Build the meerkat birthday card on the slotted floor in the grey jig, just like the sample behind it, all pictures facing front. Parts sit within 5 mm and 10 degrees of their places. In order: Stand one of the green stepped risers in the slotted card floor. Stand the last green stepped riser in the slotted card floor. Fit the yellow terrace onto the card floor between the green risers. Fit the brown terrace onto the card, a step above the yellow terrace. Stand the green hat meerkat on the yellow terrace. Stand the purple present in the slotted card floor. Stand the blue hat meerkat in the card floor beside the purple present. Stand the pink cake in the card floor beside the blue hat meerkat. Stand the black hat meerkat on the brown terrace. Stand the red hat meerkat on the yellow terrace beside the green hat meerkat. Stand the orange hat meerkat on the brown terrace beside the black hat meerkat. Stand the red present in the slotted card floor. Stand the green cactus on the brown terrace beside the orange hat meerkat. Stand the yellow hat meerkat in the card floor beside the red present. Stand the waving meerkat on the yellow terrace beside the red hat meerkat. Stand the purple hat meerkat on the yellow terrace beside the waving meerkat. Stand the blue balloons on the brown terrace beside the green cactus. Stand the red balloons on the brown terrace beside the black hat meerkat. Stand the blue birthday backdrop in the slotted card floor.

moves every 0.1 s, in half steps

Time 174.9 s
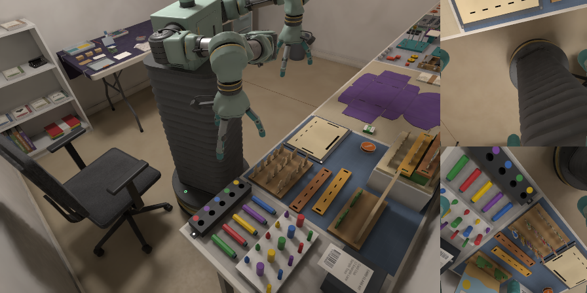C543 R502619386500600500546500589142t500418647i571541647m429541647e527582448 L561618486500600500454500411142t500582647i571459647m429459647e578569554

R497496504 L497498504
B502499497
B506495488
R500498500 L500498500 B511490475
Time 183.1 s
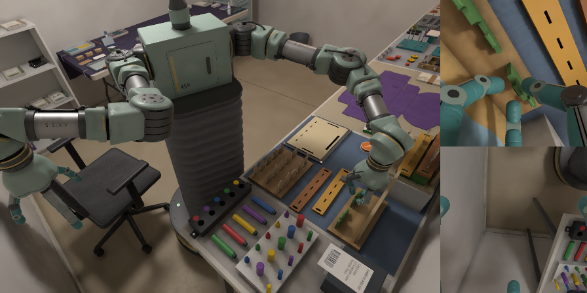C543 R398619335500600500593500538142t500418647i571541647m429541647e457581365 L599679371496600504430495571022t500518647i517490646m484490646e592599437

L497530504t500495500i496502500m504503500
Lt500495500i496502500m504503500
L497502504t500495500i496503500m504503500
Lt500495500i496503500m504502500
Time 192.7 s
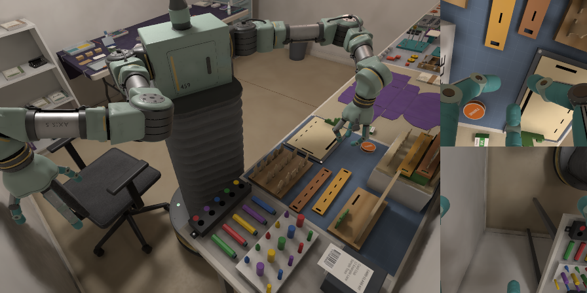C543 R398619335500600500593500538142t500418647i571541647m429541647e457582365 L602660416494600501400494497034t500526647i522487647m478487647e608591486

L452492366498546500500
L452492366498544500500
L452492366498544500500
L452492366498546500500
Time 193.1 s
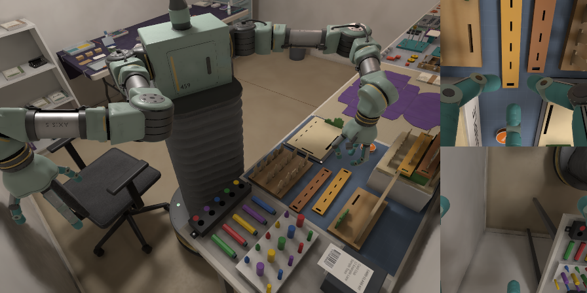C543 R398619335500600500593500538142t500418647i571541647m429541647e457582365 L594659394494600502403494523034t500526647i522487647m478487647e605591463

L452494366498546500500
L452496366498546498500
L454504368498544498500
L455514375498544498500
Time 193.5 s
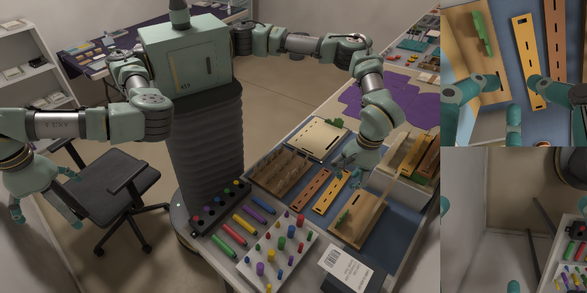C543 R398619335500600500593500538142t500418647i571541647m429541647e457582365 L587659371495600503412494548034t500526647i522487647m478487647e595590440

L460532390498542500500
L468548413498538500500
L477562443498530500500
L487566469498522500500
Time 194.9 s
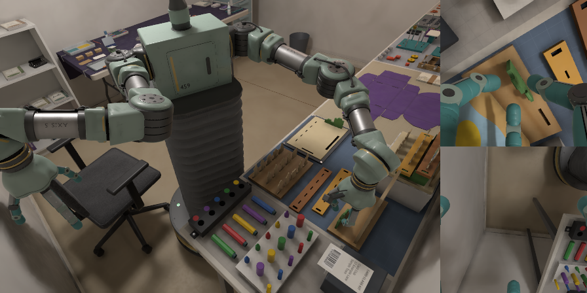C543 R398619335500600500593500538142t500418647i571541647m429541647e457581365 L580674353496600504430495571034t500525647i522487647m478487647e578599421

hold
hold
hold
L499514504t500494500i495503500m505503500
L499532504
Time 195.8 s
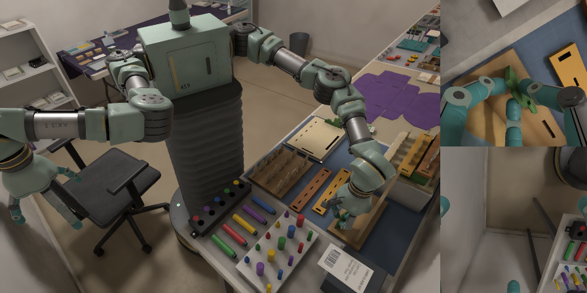C543 R398619335500600500593500538142t500418647i571541647m429541647e457581365 L581682354496600504430495571015t500515647i514492647m486492647e576604420

L495504505t500494500i495503500m505503500
Lt500494500i495503500m505503500
Lt500500499i499501499m506504499
L497500506m506504499
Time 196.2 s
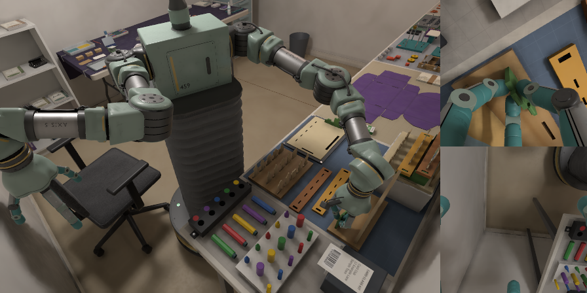C543 R398619335500600500593500538142t500418647i571541647m429541647e457581365 L580682354496600504430495571009t500513647i511493647m491494648e577604420

Lm507505499
L497498506t500491497i492505496m507505495
L497486506t500485494i484509491m514509489
L497470506500498500500t500481490i479512486m519513484
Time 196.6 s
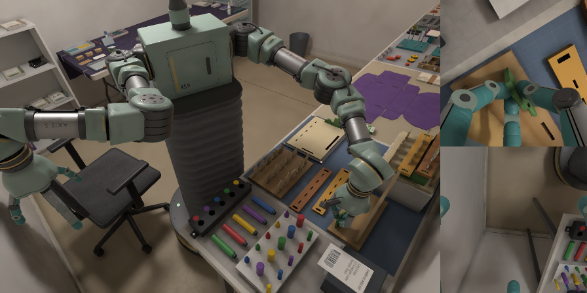C543 R398619335500600500593500538142t500418647i571541647m429541647e457581365 L580682354496600504430495571003t500511647i507494645m495494646e577604421

L498448512500488500500t500482490i482512487
L498434524500474500500
L499430551500460500500i483512488m517513486
L499434577500452500500
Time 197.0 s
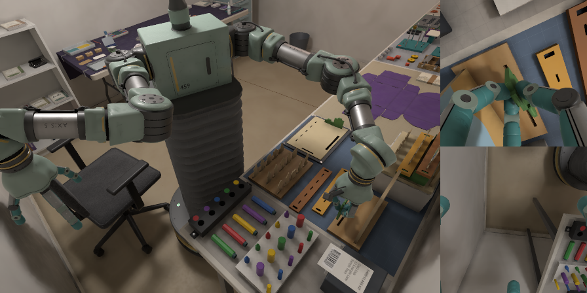C543 R398619335500600500593500538142t500418647i571541647m429541647e457581365 L580672358496600503420495560002t500511646i506494645m495494646e582598425

L500446606500444500500
L501460624500438500500
L501474636500434500500
L498482640500434500500e564504623
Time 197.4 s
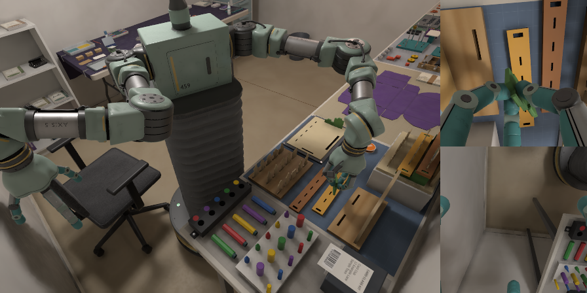C543 R398619335500600500593500538142t500418647i571541647m429541647e457581365 L581666378496600501404496529002t500511646i506494645m495494646e596594443

L498488640502434500500e554510623
L498490640502434502500
L500492640502434502500
L498492640500434502500
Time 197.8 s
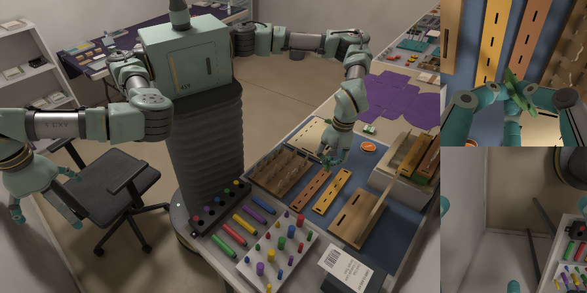C543 R398619335500600500593500538142t500418647i571541647m429541647e457582365 L581665401495600499400495492002t500511646i506494645m495494646e605595465

L498494642502434500500
L498498640502434500500
L499510634502434500500
L499524624500438500500
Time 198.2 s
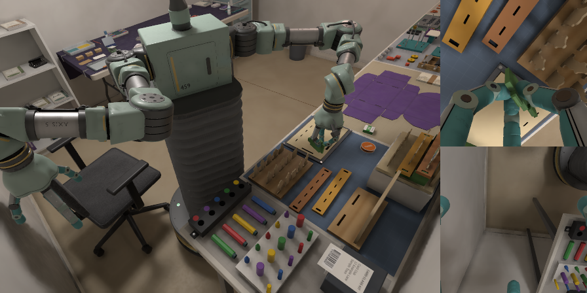C543 R398619335500600500593500538142t500418647i571541647m429541647e457582365 L582666424495600498411495456002t500511646i506494645m495494646e608596488

L499540601500444500500
L497554577502452500500
L498562546502462500500
L498560524502472500500
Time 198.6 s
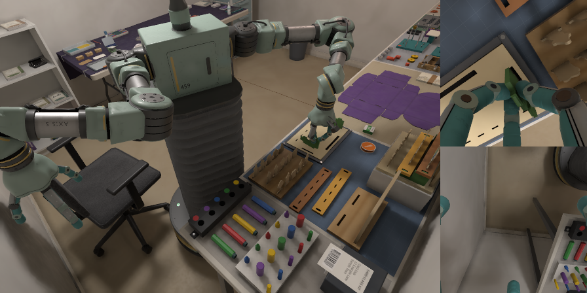C543 R398619335500600500593500538142t500418647i571541647m429541647e457582365 L582675436496600497426495433002t500511646i506494645m495494646e607597501

L498542510500484500500
hold
hold
hold
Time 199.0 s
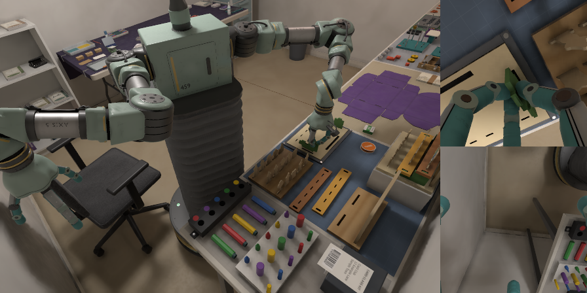C543 R398619335500600500593500538142t500418647i571541647m429541647e457582365 L582679436496600497429495430002t500511646i506494645m495494646e607599502

hold
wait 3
L496496497
hold
hold
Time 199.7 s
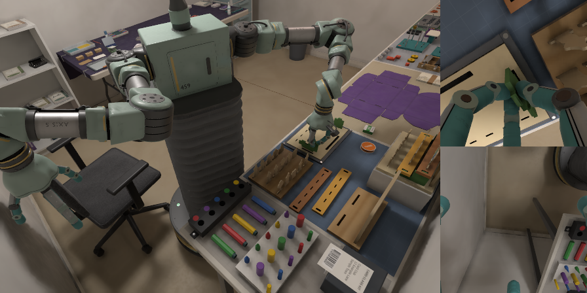C543 R398619335500600500593500538142t500418647i571541647m429541647e457582365 L582679436496600497429495430002t500511646i506494645m495494646e607599501

L498498500
hold
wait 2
L498498502498498500500
L498502502494498499500
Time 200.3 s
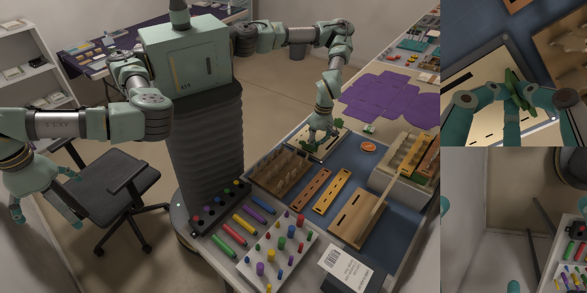C543 R398619335500600500593500538142t500418647i571541647m429541647e457582365 L582679436496600496429495430002t500511646i506494645m495494646e607599501

L499506504
L499506504494500501500
L500506502
L498506502
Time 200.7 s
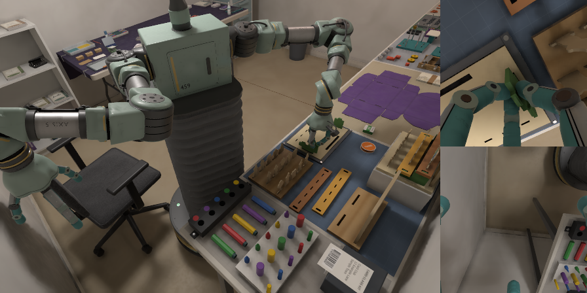C543 R398619335500600500593500538142t500418647i571541647m429541647e457582365 L582680436496600493429492430002t500511646i506494645m495494646e607599503

L498506500
L496508501
L498510502
L496512501
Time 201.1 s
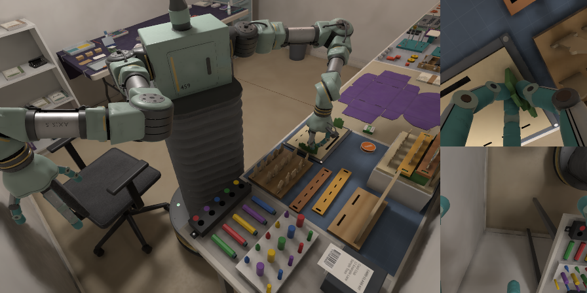C543 R398619335500600500593500538142t500418647i571541647m429541647e457582365 L582682436496600493429492430002t500511646i506494645m495494646e607599503

L498508502
hold
hold
Lt500487493i487509491m513510490
Lt500495498i495503497m505504497
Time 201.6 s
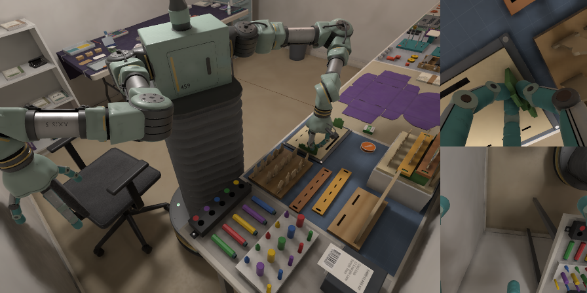C543 R398619335500600500593500538142t500418647i571541647m429541647e457582365 L582683436496600493429492430002t500511647i506494645m495494646e607600502

Lt500501500i501500500m499500500
Lt500502500i502499500m498499500
Lt500503500i503499500m497499500
Lt500504500i504498500m497498500
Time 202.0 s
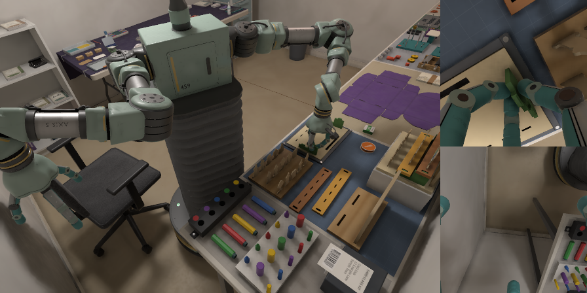C543 R398619335500600500593500538142t500418647i571541647m429541647e457582365 L582683436496600493429492430008t500514647i509493645m492493646e607600502

Lt500512500i512495501m486494500
Lt500518500i518491501m480491500
Lt500523499i523488501m476488500
hold
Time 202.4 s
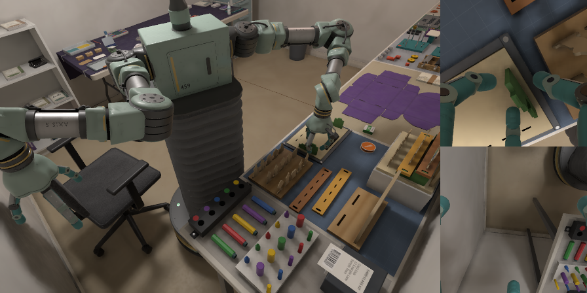C543 R398619335500600500593500538142t500418647i571541647m429541647e457582365 L582683436496600493429492430053t500536647i529483647m471482647e607600502

Lt500509500i511495500m490495500
hold
hold
L500496502
hold
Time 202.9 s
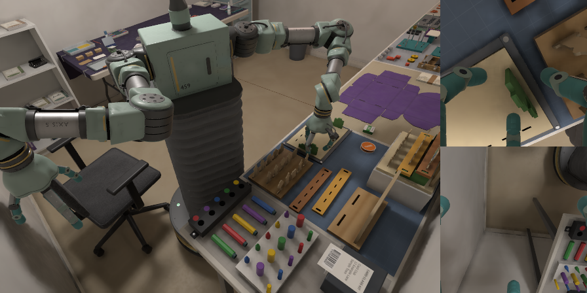C543 R398619335500600500593500538142t500418647i571541647m429541647e457582365 L582683436496600493429492430067t500542647i536479647m465479647e607600502

L499494504
L499492504
L499480504
L500466502
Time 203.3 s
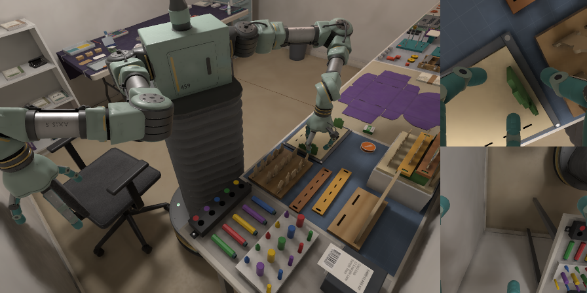C543 R398619335500600500593500538142t500418647i571541647m429541647e457582365 L582682436496600493429492430067t500542647i536479647m465479647e607599503

L498442500500510498500
L497424493502520498500
L499418480502534498500
L502426462502546498500
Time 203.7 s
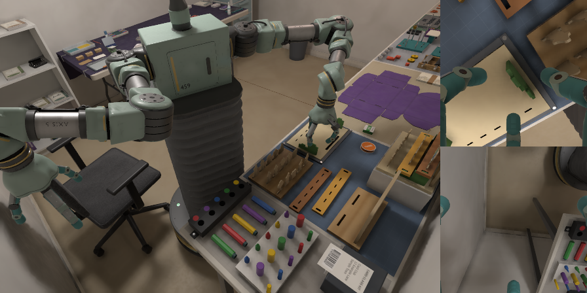C543 R398619335500600500593500538142t500418647i571541647m429541647e457582365 L583671435496600494421493439067t500542647i536479647m465479647e607597504

L508444432502560498500e510492429
L512460405502572498500e510490394
L516480383502580498500e506496371
L516496371503586496500
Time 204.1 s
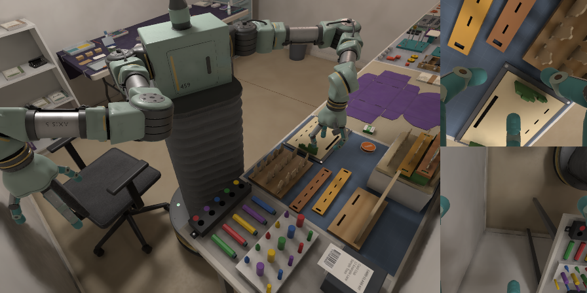C543 R398619335500600500593500538142t500418647i571541647m429541647e457582365 L585665419495600497403494475067t500542647i536479647m465479647e608595490

L516512369501590496500
L516522371501592496500
L515538379499590496500
L513554389499588496500
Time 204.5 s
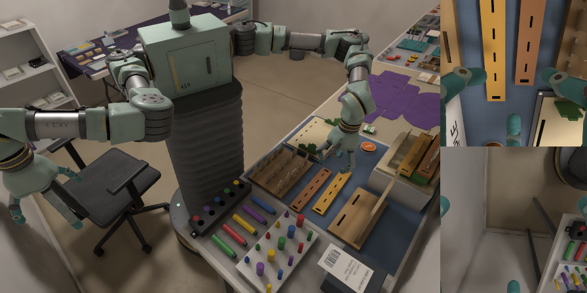C543 R398619335500600500593500538142t500418647i571541647m429541647e457582365 L588669398496600501403496525067t500542647i536479647m465479647e606596468

L509572410499582496500
L507582434499576496500
L502582462498560498500
L501570482498544498500
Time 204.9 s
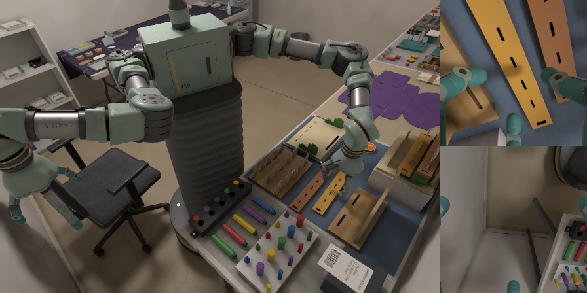C543 R398619335500600500593500538142t500418647i571541647m429541647e457582365 L589683387498600502421497562067t500542647i536479647m465479647e601601453

L499546496498526498500
hold
hold
hold
hold
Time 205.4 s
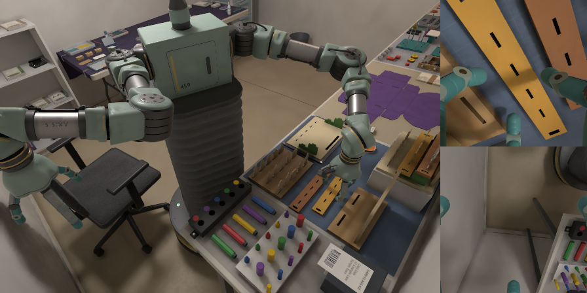C543 R398619335500600500593500538142t500418647i571541647m429541647e457581365 L589687386499600502427498568067t500542647i536479647m465479647e600604452

L502508502
L502518502
L504526503
L502526500
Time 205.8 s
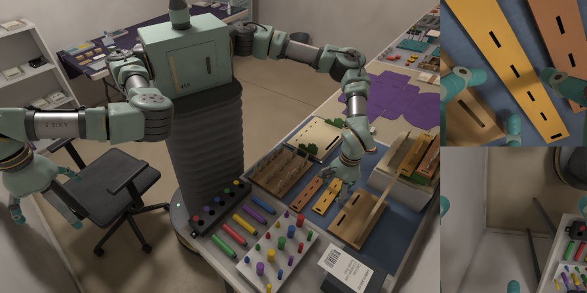C543 R398619335500600500593500538142t500418647i571541647m429541647e457582365 L590690386499600502427498568067t500542647i536479647m465479647e599606451

hold
hold
L498502502
hold
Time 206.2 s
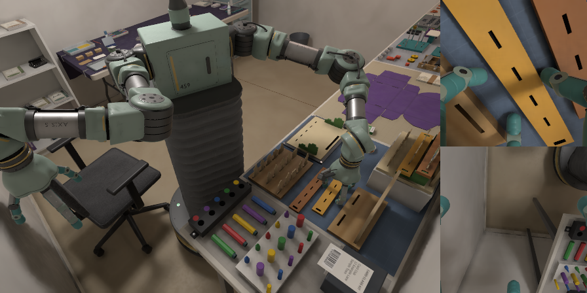C543 R398619335500600500593500538142t500418647i571541647m429541647e457582365 L590692386499600501427498568066t500542647i536480646m464480646e599607451

Li500499501
hold
L497502504t500495500i496502501m504502501
L495502505i496502500m504502500
Lt500494500i495502500m505502500
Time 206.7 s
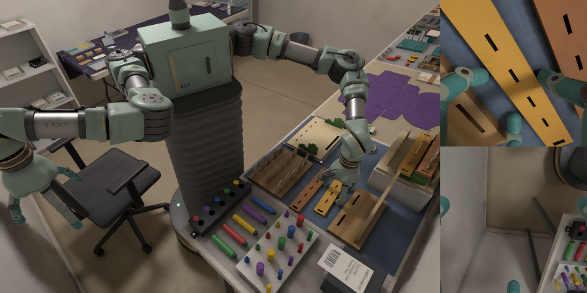C543 R398619335500600500593500538142t500418647i571541647m429541647e457582365 L590692386499600501427499568062t500538647i534481647m465480647e599607451

Lt500494500i495502500m505502500
Lt500494500m505502500
Lt500494500i495503500m505502500
Lt500499500m505503500
Lm501500500
Lt500500499i495504499
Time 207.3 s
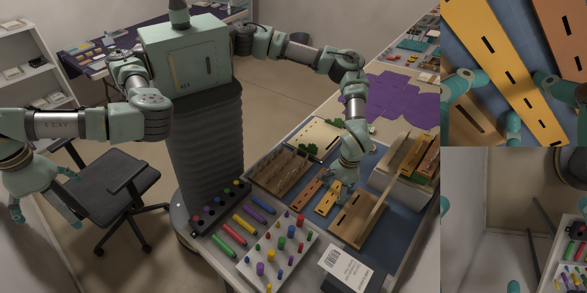C543 R398619335500600500593500538142t500418647i571541647m429541647e457582365 L590692386499600501427499568056t500533647i532481647m467481647e599607451

Li495504499
hold
Li495503500
Lt500496499i496503499m504503499
